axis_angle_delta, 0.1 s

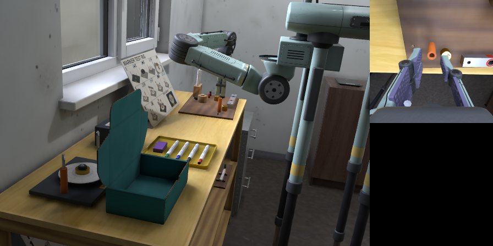R 460 -345 115, 0 0 -100, 2 -100 0, 32. Base. Camera 229 1382 521, 21 -92 -32, -97 -25 7

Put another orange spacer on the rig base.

position: 0.0 0.0 -0.4
base: 0.0 0.0 0.0
